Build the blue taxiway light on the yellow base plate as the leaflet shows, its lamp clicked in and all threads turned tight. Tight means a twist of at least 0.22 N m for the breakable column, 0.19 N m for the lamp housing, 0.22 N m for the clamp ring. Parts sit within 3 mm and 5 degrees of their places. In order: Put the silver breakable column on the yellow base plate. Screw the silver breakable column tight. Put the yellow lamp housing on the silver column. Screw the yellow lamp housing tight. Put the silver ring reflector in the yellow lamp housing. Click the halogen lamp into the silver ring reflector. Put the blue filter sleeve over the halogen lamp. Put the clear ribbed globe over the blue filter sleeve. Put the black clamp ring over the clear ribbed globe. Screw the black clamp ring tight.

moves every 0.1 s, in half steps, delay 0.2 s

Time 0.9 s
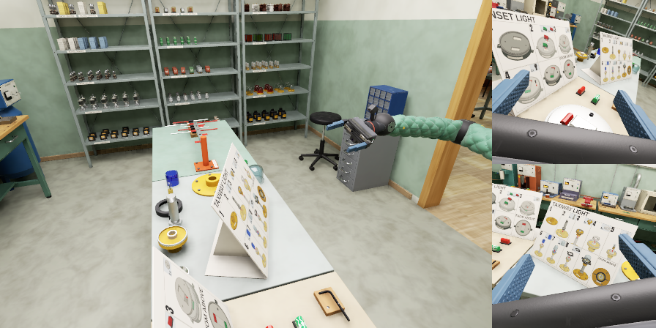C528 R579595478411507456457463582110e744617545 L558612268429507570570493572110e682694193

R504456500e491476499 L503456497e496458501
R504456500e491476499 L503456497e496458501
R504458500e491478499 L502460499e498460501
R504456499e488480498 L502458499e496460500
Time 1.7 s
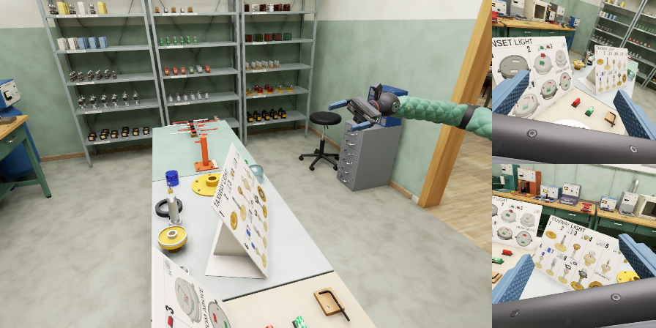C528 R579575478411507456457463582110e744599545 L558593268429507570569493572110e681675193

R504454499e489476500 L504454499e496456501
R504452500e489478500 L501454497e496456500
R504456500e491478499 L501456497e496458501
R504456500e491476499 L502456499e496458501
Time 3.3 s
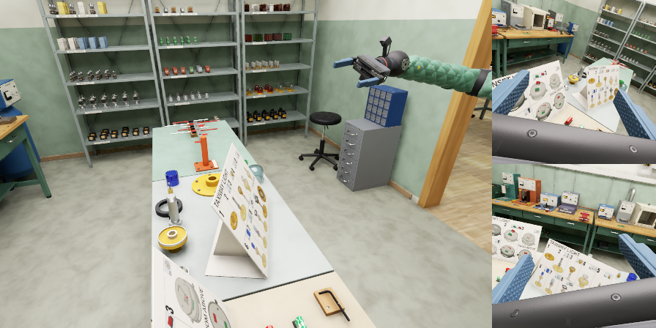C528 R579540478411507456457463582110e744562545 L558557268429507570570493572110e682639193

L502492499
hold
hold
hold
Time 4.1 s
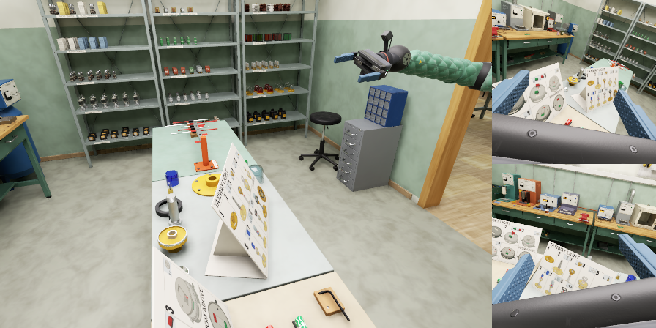C528 R579536478411507456457463582110e744556545 L558554268429507570570493572110e682635193

B513484500
B517478500
B521472500
B524468499
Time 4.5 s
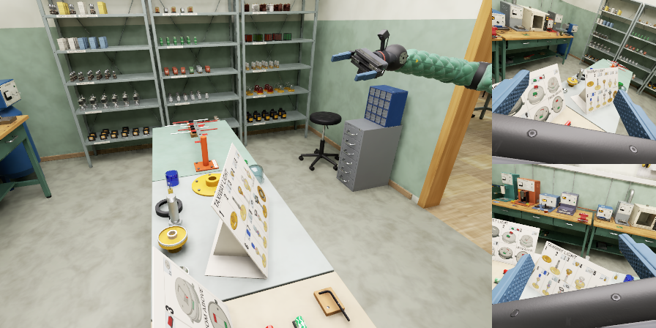C528 R576536482410507456457463582110e741558550 L556554272429507570570493572110e679635198

B527464499
B531459500
B533456500
B537451499
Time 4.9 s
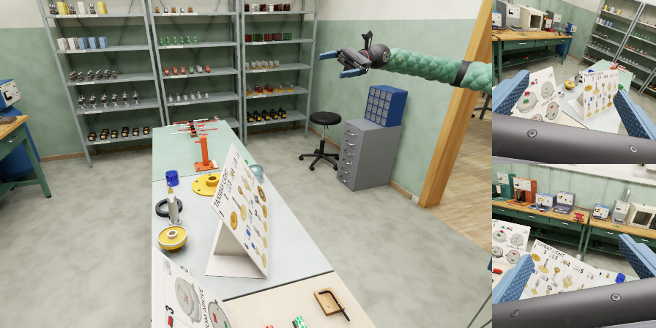C528 R569536498410507456457463582110e734557565 L548554288429507570570493571110e671635214

B539448499
B540447500
B543444500
B544442499
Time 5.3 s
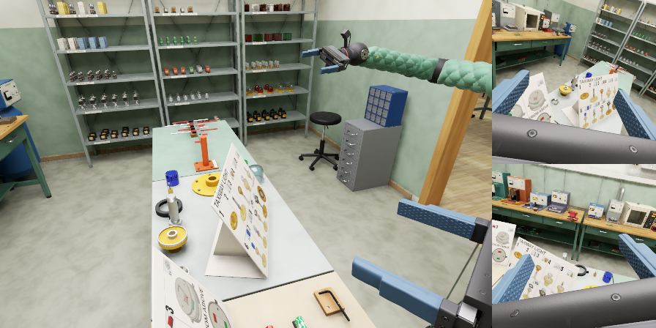C528 R557537521410507456457463582110e722557588 L536554311429507570570493571110e659635236

B543443499
B545441499
B545441499
B544442500
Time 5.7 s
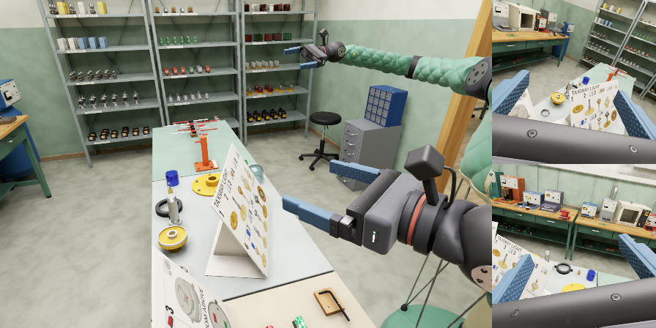C528 R543536548410507456457463582110e709557615 L521554339429507570570493571110e645635263

B543443500
B541445499
B540446499
B538451500
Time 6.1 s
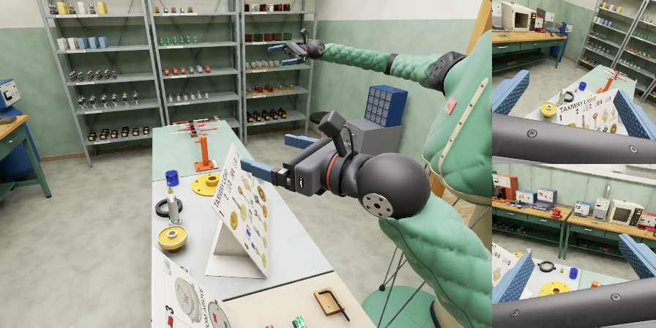C528 R528537577410507456457463582110e694557642 L507554367429507570570493571110e631635291

B536453500
B533456499
B529461499
B526466500
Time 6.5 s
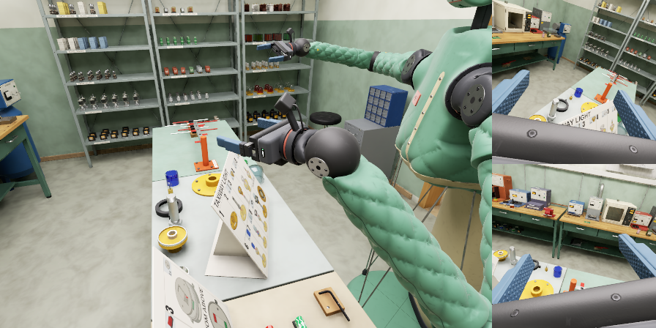C528 R516536601410507456457463582110e682556667 L494554392429507570570493571110e618635316

B523470500
B519475500
B516480500
B511485500
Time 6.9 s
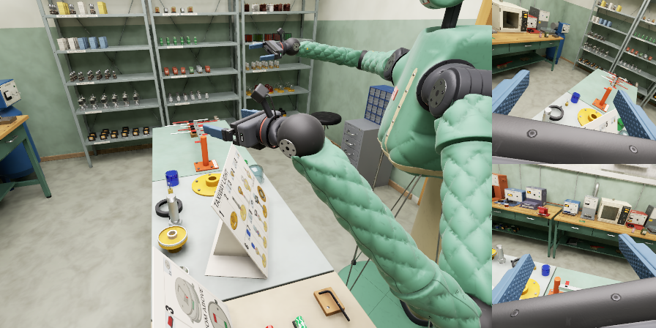C528 R507537619410507457457463582110e674556684 L485553409429507570570493571110e609635333

B507491500
hold
hold
hold
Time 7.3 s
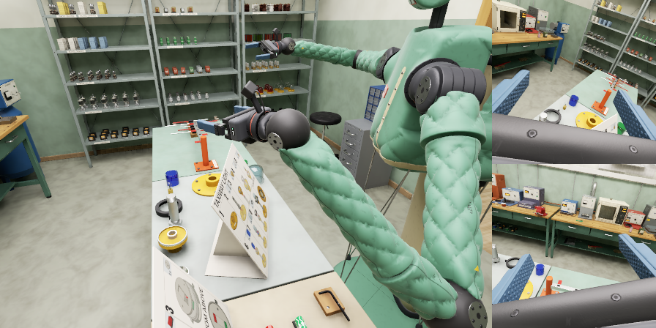C528 R503537626410507456457463582110e670556692 L481554417429507570570493571110e605635340

hold
L501498502
hold
hold
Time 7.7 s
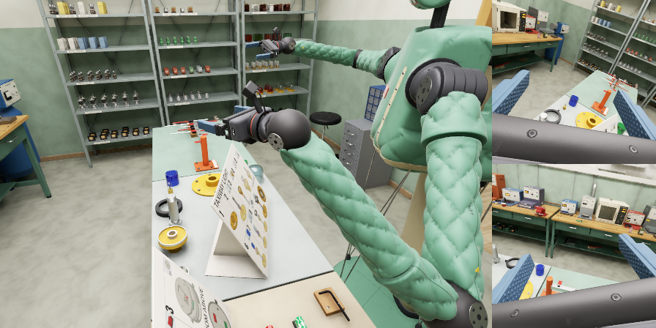C528 R504536625410507457457463582110e670556692 L482554416429507570570493571110e605635340

hold
hold
hold
L482514514488500487500
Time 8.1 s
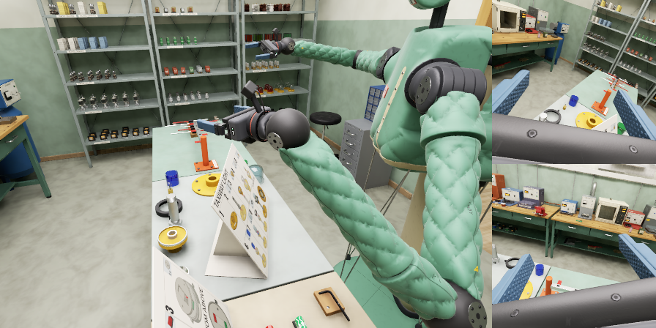C528 R503536626410507457457463582110e670556692 L481554416429507570570493571110e605635340

L458530530475500476500
L446546537468500470500
L446562537465498467500
L449566534462498466500e419412477
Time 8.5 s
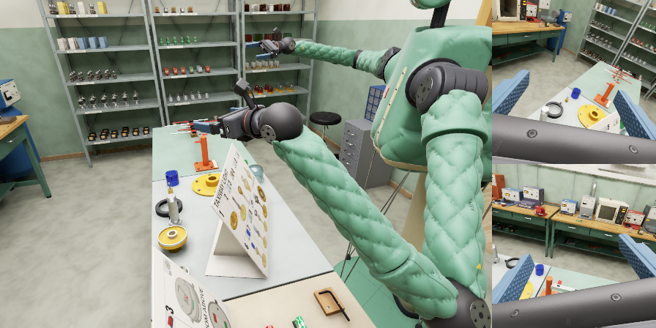C528 R504536626410507457457463582110e670557692 L477557420431519569570493571110e600627335

L454562530465498467500e403460522
L454564531464498465500e387502563
L453570534462498464500e385500568
L454568531462498466500e396478557
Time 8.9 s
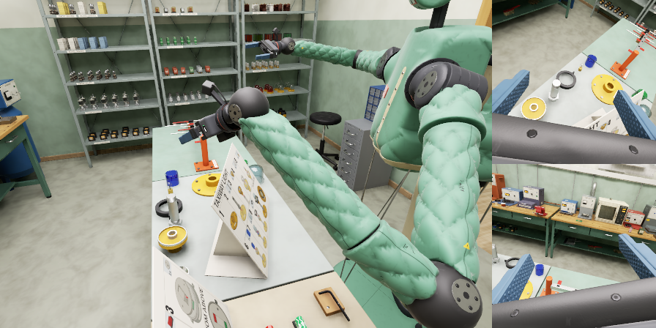C528 R503536626410507457457463582110e670556692 L465571428439552559568496574110e583610331

L463566526466498469500e411476551
L476554516472500474500
L488540507479500480500
L496524502487498488500
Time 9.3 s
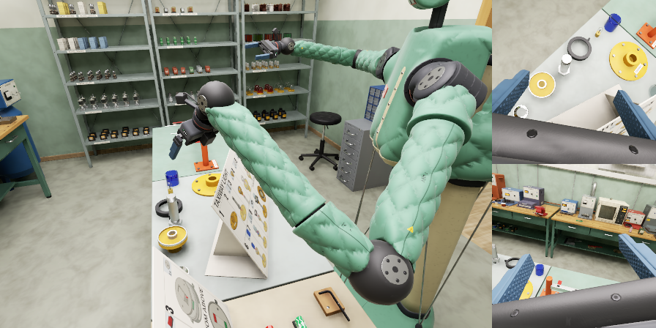C528 R503537626410507457457463582110e670556692 L455586435456580540566499575110e562608343

hold
L503500497500500500500
hold
hold
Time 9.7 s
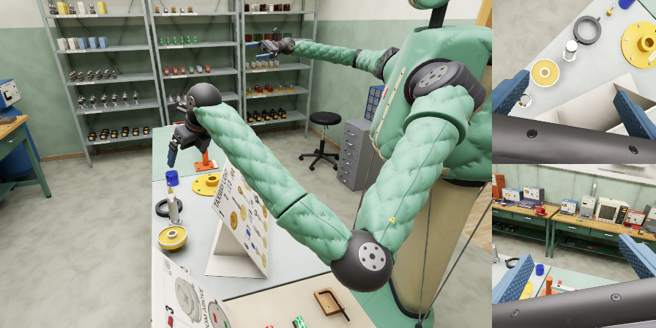C528 R503536626410507457457463582110e670555692 L453593436464588531565500576110e557606347

hold
hold
L503496497
hold
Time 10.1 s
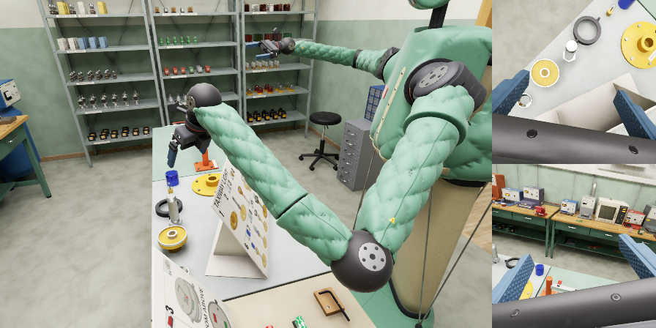C528 R503536626410507457457463582110e670556692 L453593436464588531566500576110e557606347

hold
hold
Le495488498
Le499466481
Le499450472
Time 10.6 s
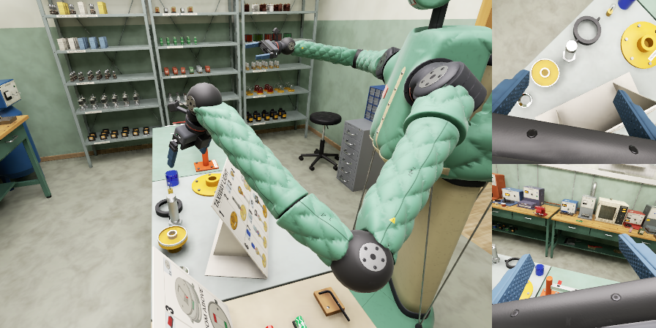C528 R503536626410507457457463582110e670556692 L453593436464588531566500576110e557606347

Le499444470
Le498448475
Le499450477
Le495450483
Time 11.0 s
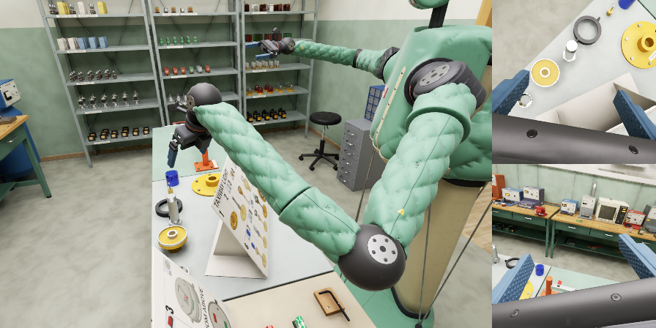C528 R503536626410507457457463582110e670555692 L453593436464588531565500576110e558596340

Le499452481
Le497454486
Le495456489
Le495454489
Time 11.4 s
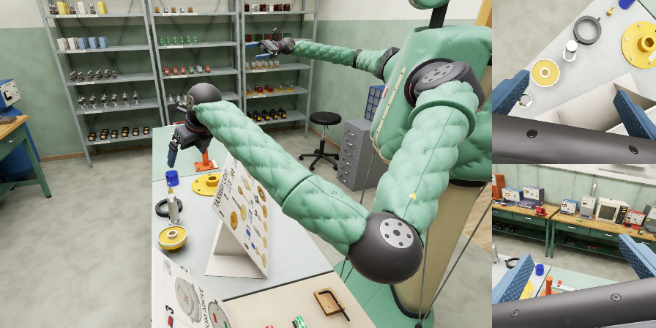C528 R503536626410507457457463582110e670556692 L453593436464588531565501576110e559584335

R506498500 Le496458491
Le495460493
Le494462496
Le496464495
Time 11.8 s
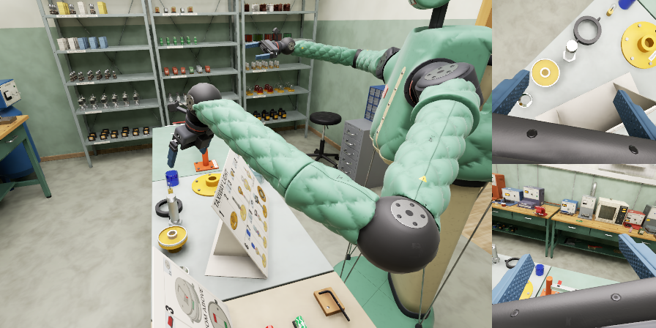C528 R503536626410507457457463582110e670555692 L453593436464588531565500576110e559574331

Le493464499
Le493464499
Le492468501
Le494470500
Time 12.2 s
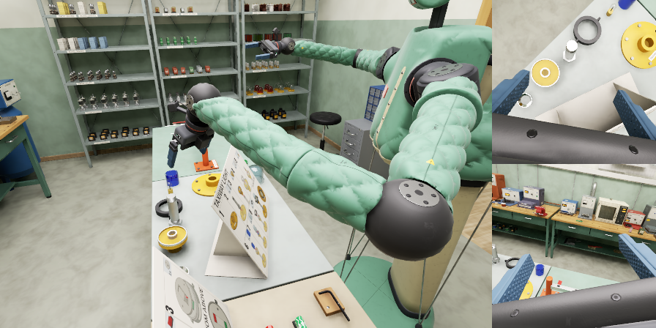C528 R503536626410507457457463582110e670555692 L453593436463588531565500576110e560565328

Le494464500
Le491464504
Le493470503
Le493468503
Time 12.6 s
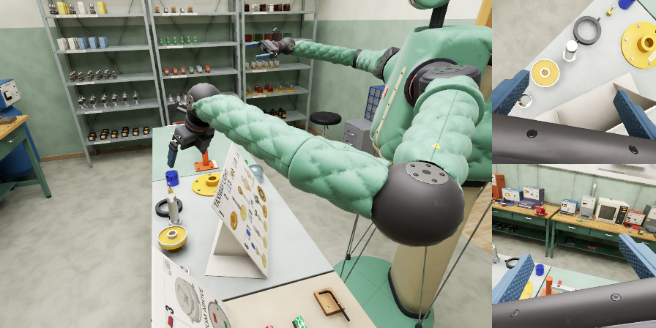C528 R503536626410507457457463582110e670556692 L453593436463588531565500576110e560557327

Le493466503
Le489468505
Re487530499 Le491468506
Le490468508
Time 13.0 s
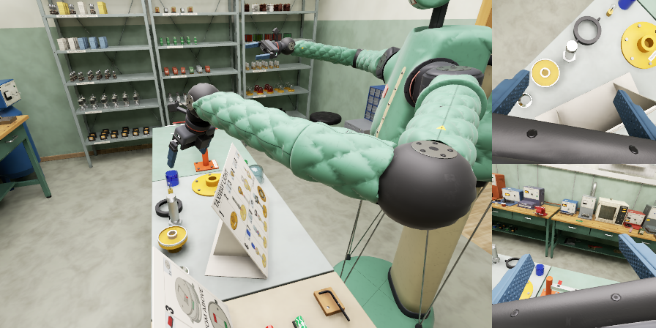C528 R503536625410507457457463582110e670555692 L453593436463588531565500576110e560549326

Le490466508
Le490470508
Le490468508
Le489462511
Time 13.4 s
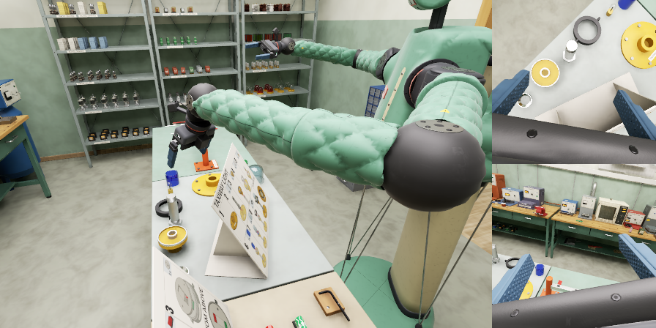C528 R503536625410507457457463582110e670556692 L453593436464588531566500576110e561541327

Le491462510
Le491468510
Le488466513
Le490460513
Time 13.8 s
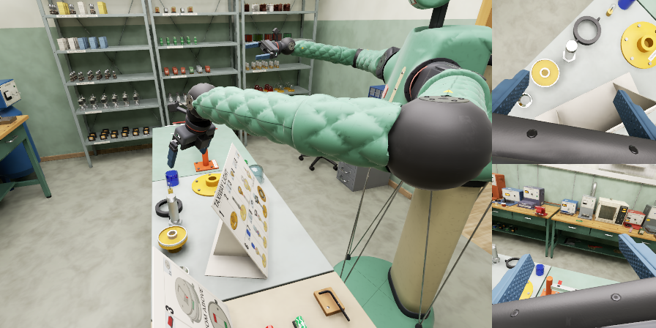C528 R503537625410507457457463582110e670555692 L453593436463588531566500576110e561534327

Le489460515
hold
hold
hold
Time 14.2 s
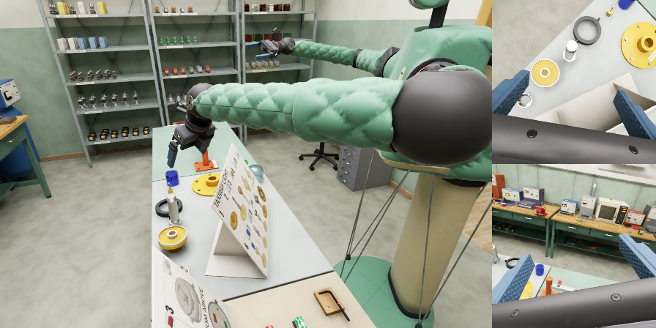C528 R503536626410507457457463582110e670555692 L453593436463588531566500576110e561526328

L488504507503486490460e467486526
L474514517502470480460e442474549
L460538529501454471460
L455562533501442465462
